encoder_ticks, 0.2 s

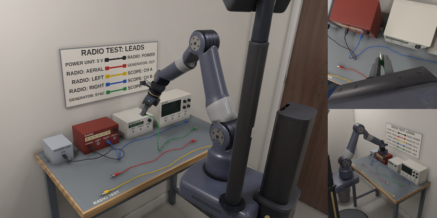R joints 13 33 90 25 39 -55, 576 -58 194, 39 18 -90, 42 -91 0, 13. Torso joints 577. Base. Camera -333 875 744, 59 -72 -37, -76 -65 4
2194,2424,3071,2329,2490,1427,13,577,0,0,2048

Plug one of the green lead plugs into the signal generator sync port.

2239,2456,3070,2308,2440,1485,7,577,0,0,2048
